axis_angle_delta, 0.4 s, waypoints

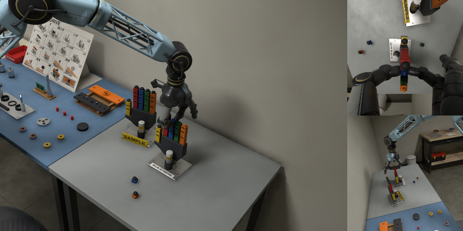R 810 -134 194, 4 2 -100, 83 56 4, 11, tips 0 -20 157, 30 95 176, 0 15 159, -30 95 176. Base. Camera 399 -1164 1022, 30 76 -58, 94 -32 7

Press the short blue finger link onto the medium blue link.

position: 0.0 0.0 0.3; rotation: 0.03 -1.00 0.09 0.2; gripper: 1.3; thumb: 0.0 -0.1 0.0; index: 0.0 0.0 0.0; middle: 0.0 0.1 0.0; ring: 0.0 0.1 -0.1
base: 0.0 0.0 0.0
